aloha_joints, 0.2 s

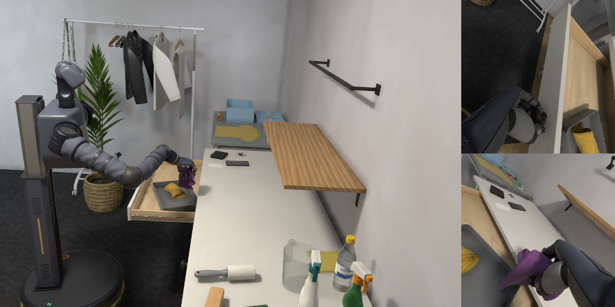R joints 68 28 -80 97 30 -58 54, 617 -32 207, 23 10 -97, 89 39 25, 17, tips 15 30 125, 21 62 126, 4 61 125, -12 56 122, -28 58 109. L joints -41 13 1 120 -13 -32 152, 358 271 30, 89 -36 -29, -7 -72 69, 17, tips 15 -32 123, 21 -62 124, 4 -64 124, -13 -62 122, -27 -63 110. Torso joints 652. Base. Camera 442 -1902 1042, 19 92 -35, 98 -18 6
[-0.722, 0.233, 0.017, 2.094, -0.227, -0.552, 2.658, 0.17, 0.015, -0.032, 0.123, 0.021, -0.062, 0.124, 0.004, -0.064, 0.124, -0.013, -0.062, 0.122, -0.027, -0.063, 0.110, 1.182, 0.486, -1.390, 1.702, 0.530, -1.016, 0.946, 0.17, 0.015, 0.030, 0.125, 0.021, 0.062, 0.126, 0.004, 0.061, 0.125, -0.012, 0.056, 0.122, -0.028, 0.058, 0.109, 0.652, 0.000, 0.000, 0.000]

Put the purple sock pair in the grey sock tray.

[-0.730, 0.245, 0.021, 2.099, -0.216, -0.554, 2.659, 0.01, 0.018, -0.065, 0.108, 0.020, -0.050, 0.121, 0.005, -0.049, 0.116, -0.013, -0.062, 0.122, -0.027, -0.063, 0.110, 1.186, 0.428, -1.411, 1.669, 0.498, -1.020, 0.985, 0.14, 0.015, 0.033, 0.124, 0.021, 0.062, 0.125, 0.004, 0.061, 0.125, -0.012, 0.055, 0.122, -0.028, 0.059, 0.109, 0.650, 0.000, 0.000, 0.000]
